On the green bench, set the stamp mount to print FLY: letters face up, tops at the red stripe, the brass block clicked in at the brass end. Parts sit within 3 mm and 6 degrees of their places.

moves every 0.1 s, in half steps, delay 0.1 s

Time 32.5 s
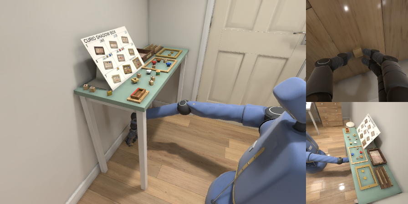C534 R449808528482598502430489429028t500475676i515525679m485525678e563681503

hold
R502500498t500498501
R502498498
hold
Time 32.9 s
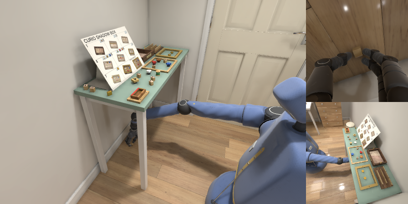C534 R449808528482598502430488429028t500474677i515525679m485525678e563681503

R502498498
hold
hold
Rt500504500i500494499m500495499
Rt500506500m500494500
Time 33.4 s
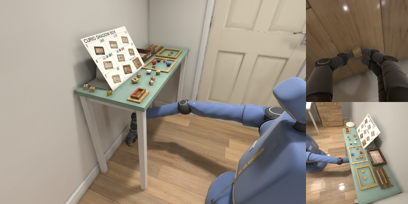C534 R449808528482598502430488429029t500474677i515525679m485525678e563680504

Ri500494500
Rt500503500i500499500m500499500
Rt500504498i500497499m500498499
Rt500508497i500494498m500495498
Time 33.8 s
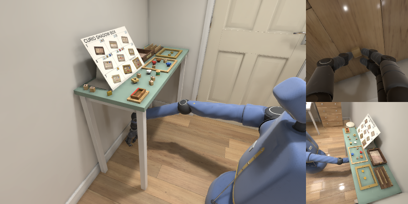C534 R449808528482598502430488429020t500478677i515520678m485519678e563680504

Rt500510496i500492497m500493497
R500496500m500494498
Ri500491497
Rt500506498i500492497m500499500
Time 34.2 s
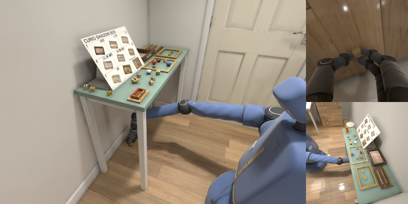C534 R449808528482598501430488429013t500481676i515520678m485513676e563681504

Rt500502499i500494498m500503501
R502494500t500501500
R502484500
R500472500
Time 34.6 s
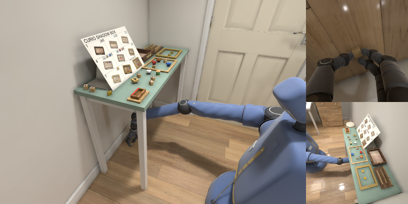C534 R449808528481598501430488429015t500480676i515520678m485515676e564680505

R502458498t500503499i500495499
R507450495
R522448488
R541454479e543466561
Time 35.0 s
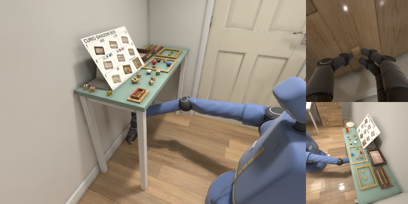C534 R450799527481598502430488429016t500479676i515520678m485515676e568673513

R565468464t500504499e558472573
R581476453t500505498i500494498m500499500e568480575
R593482449t500506498i500493498
R596480447498500498500t500507498m500498500
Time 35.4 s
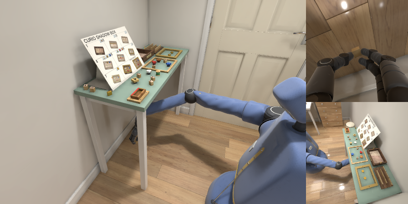C534 R463794520481598502430488429015t500480676i515520678m485515676e579668526

R598482446t500507498i500491497m500498499
R598482444t500508497m500497499e561492546
R598482444i500490496e560490542
R598482446i500489496e553494535
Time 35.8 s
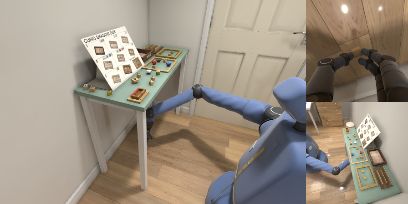C534 R486789507481598502430488429013t500481676i515520678m485513676e599664542

R598486446t500507498
R596484445
R598484444e545496525
R598484446
